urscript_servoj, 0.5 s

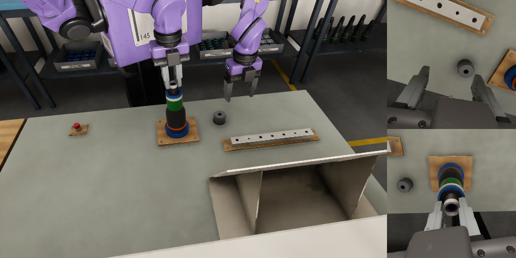R joints 145 28 56 130 -31 -73 112, 326 -71 209, 0 0 -100, -25 -97 0, 25. L joints 147 14 30 121 -28 -50 51, 409 120 137, 0 0 -100, -25 -97 0, 70. Torso joints 734. Base. Camera 838 -314 601, -59 36 -72, 53 85 -2
servoj([2.5323, 0.4939, 0.9727, 2.2765, -0.5451, -1.2771, 1.9595]) # right
rq_move(187) # right
servoj([2.5717, 0.2446, 0.5254, 2.1088, -0.4887, -0.8749, 0.8965]) # left
rq_move(65) # left
set_torso([0.734])
set_base([0.000, 0.000, 0.0000])

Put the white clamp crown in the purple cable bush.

servoj([2.5371, 0.4976, 0.9750, 2.2736, -0.5355, -1.2859, 1.9568]) # right
rq_move(141) # right
set_base([0.000, 0.000, -0.0001])
